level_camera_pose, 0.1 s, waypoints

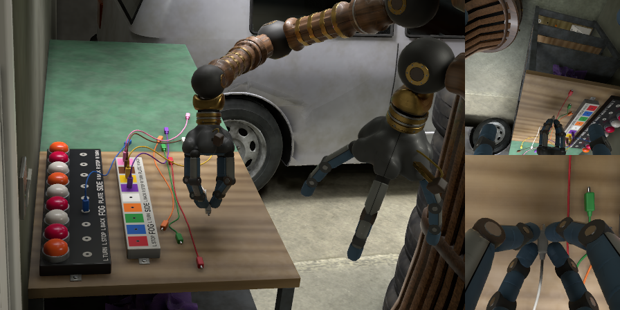R 22 808 1497, 9 91 -41, -83 30 48, 18, tips 0 -18 179, 17 0 179, 1 20 180, -19 -1 180. L 287 563 1050, -9 98 19, -35 15 -93, 195, tips 0 110 179, 110 0 179, 0 -110 179, -110 0 179. Base. Camera 885, 4 42 91, 100 -10 0
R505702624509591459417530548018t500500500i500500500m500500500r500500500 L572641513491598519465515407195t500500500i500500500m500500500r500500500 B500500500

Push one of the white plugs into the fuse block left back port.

R488694629503599487416510553003m495494496r506505497 L572641513491598518465514407195
